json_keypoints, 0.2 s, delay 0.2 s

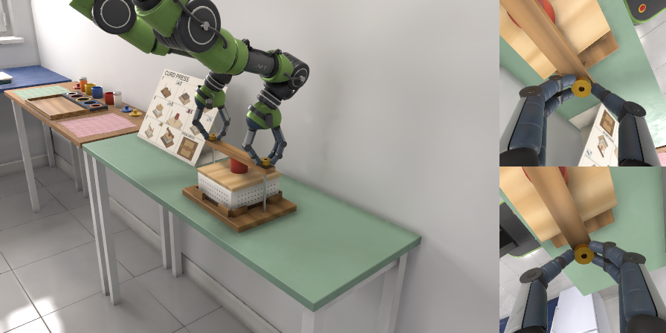R 629 -121 182, 5 -1 -100, 94 -34 5, 20, tips 0 -19 145, 12 18 146, -12 19 147. L 630 123 182, 4 -3 -100, -76 65 -5, 21, tips 0 19 145, 12 -18 146, -12 -19 146. Base. Camera -99 -971 631, 57 72 -39, 78 -62 1
{"right": {"points": [623.7, -119.2, 301.8, 610.2, -114.0, 181.0, 648.2, -127.7, 182.9], "thumb": [0.0, -19.1, 145.0], "index": [11.5, 17.5, 145.9], "middle": [-11.5, 19.4, 146.6]}, "left": {"points": [625.0, 126.2, 301.5, 614.1, 135.9, 180.7, 645.0, 109.4, 182.6], "thumb": [0.0, 19.3, 145.0], "index": [11.5, -18.3, 146.1], "middle": [-11.5, -18.7, 146.0]}, "base": [0.0, 0.0, 0.000]}

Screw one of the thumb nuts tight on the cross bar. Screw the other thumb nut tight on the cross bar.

{"right": {"points": [623.1, -121.1, 302.0, 617.0, -118.0, 181.5, 641.7, -126.0, 182.8], "thumb": [0.0, -16.1, 144.0], "index": [11.5, 15.5, 144.8], "middle": [-11.5, 16.4, 145.6]}, "left": {"points": [624.5, 125.9, 301.9, 618.9, 130.5, 181.4, 639.5, 114.2, 182.7], "thumb": [0.0, 18.4, 145.0], "index": [11.5, -16.3, 146.1], "middle": [-11.5, -17.7, 146.1]}, "base": [-0.2, -0.1, 0.000]}
